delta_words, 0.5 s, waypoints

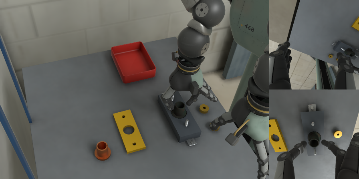R 149 714 594, -1 100 -1, 94 1 33, 41, tips 0 -30 145, 23 102 129, 0 28 147, -23 101 131. L 248 602 379, 0 100 0, -65 0 76, 126, tips 0 76 145, 23 -74 147, 0 -74 147, -23 -74 147. Base. Camera 785, 1 74 67, 100 -2 0

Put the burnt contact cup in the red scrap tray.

R down 8 ccw 1 close 27t500506499i500500500m500492499r500502498 L right 0 B500500500
